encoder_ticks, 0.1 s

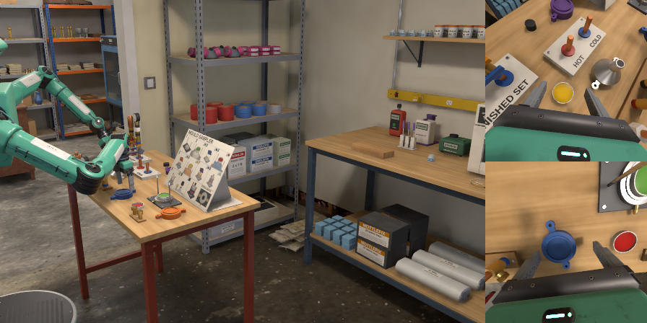R joints 57 23 -71 97 -122 96 48, 565 -52 62, 5 2 -100, 32 -95 0, 106. L joints -66 118 25 100 -30 13 -67, 596 389 73, 45 -46 -77, -72 -69 -1, 77. Torso joints 706. Base. Camera 331 -2049 788, 36 88 -30, 93 -38 0
2701,2308,1245,3153,663,3141,2590,106,1301,3392,2336,3190,1711,2192,1281,77,706,0,0,2048

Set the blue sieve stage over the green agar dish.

2704,2278,1240,3133,686,3167,2598,106,1302,3393,2335,3191,1711,2191,1282,77,706,0,0,2048
